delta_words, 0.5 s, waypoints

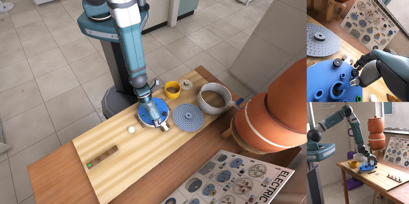R 17 678 305, 5 100 1, 43 -1 -90, 32, tips 15 23 124, 24 70 126, 7 70 126. Base. Camera 748, 1 86 52, 100 -2 0

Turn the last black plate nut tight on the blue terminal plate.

R right 2 away 2 tipnear 16 ccw 32 tipleft 18 open 1t499500500i500500500m500500500
